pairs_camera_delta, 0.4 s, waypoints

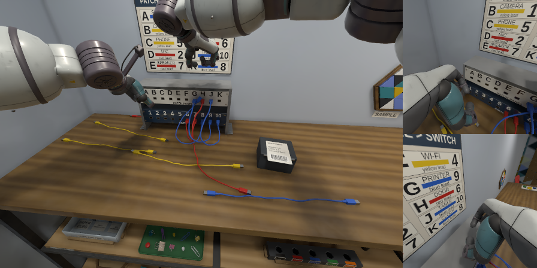R -2 -278 674, -13 41 90, 97 -15 21, 15, tips 24 34 133, 26 83 135, 9 55 92. L -205 -119 631, 43 48 76, 65 42 -63, 14, tips 24 -34 133, 26 -82 135, 9 -54 93. Base. Head -5 34. Camera 454, 0 -83 -56

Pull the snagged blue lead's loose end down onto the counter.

R: position x=+0 y=+0 z=+1 rotation rx=+0.4 ry=-0.1 rz=+0.1 thumb thumb_x=+0 thumb_y=+0 thumb_z=+0 index index_x=+0 index_y=+0 index_z=-1 middle middle_x=+0 middle_y=+0 middle_z=+1 | L: position x=+108 y=+39 z=+60 rotation rx=-0.6 ry=-8.2 rz=-5.3 grip=-1 thumb thumb_x=+0 thumb_y=+0 thumb_z=+0 index index_x=-1 index_y=+0 index_z=-1 middle middle_x=+0 middle_y=+0 middle_z=-1 | base forward=+0 left=+0 turn_left=+0.0 | head pan=+0.1 tilt=+0.0
